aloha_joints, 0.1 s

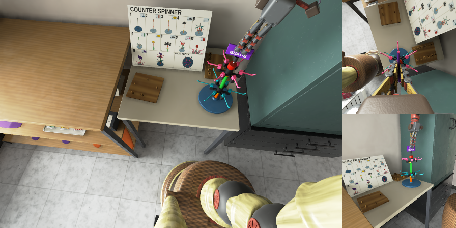R joints -3 -10 24 81 10 83 -82, 510 70 349, 2 17 -98, 99 -12 0, 5. Torso joints 3. Base. Camera 34 206 732, 41 10 -91, 24 -97 0
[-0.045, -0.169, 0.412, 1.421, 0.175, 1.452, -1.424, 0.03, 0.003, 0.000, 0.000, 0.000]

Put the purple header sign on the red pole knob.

[-0.040, -0.173, 0.420, 1.434, 0.182, 1.437, -1.432, 0.00, 0.003, 0.000, 0.000, 0.000]
